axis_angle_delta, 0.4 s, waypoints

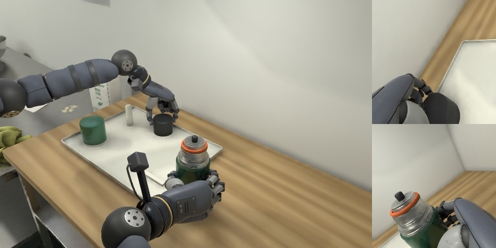R 510 19 104, 55 74 -39, 81 -58 5, 65, tips 21 9 125, 23 89 125, 5 88 125, -12 84 122, -28 84 109. L 640 338 47, 0 0 -100, -94 34 0, 36, tips 15 -12 124, 15 -83 125, 6 -44 71, -10 -40 63, -21 -39 57. Base. Camera 207 -353 533, 52 68 -52, 80 -60 2

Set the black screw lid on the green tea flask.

right position: 0.0 0.0 -0.6; rotation: 0.03 1.00 0.03 1.0; gripper: 5.0; thumb: 0.0 5.3 -1.7; index: -0.2 -3.0 -0.4; middle: 0.0 -1.8 -0.3; ring: 0.0 -0.7 0.0; little: 0.0 0.0 0.0
left position: 0.2 0.0 2.7; rotation: -0.21 -0.97 0.13 7.1; gripper: 2.2; thumb: 0.1 -2.6 -0.4; index: 0.2 2.6 -0.4; middle: 0.0 0.0 -0.5; ring: 0.0 0.0 -0.4; little: 0.0 -0.1 -0.4
base: 0.0 0.0 0.0
